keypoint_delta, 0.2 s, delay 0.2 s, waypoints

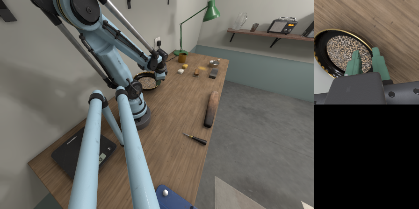R 3 390 584, -8 92 38, 19 39 -90, 22. Camera 468, 0 72 69, 100 0 0

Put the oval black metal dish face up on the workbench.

R505494488463499487484499495
